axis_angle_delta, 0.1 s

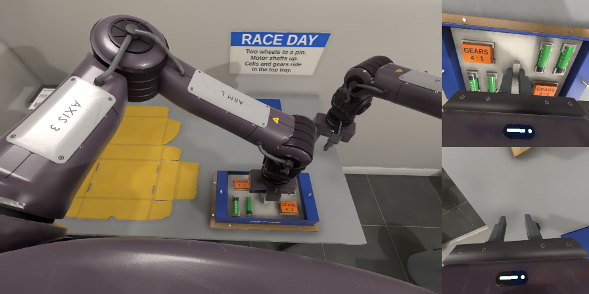R 546 -282 60, 0 0 -100, 26 97 0, 36. L 345 -97 62, 0 0 -100, 9 -100 0, 11. Base. Head 7 57. Camera 126 6 640, 54 7 -84, 12 -99 0

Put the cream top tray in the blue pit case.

right position: 0.0 0.0 0.0
left position: 0.0 0.1 -0.4; rotation: 0.32 0.95 0.04 0.1; gripper: 2.6
base: 0.0 0.0 0.0
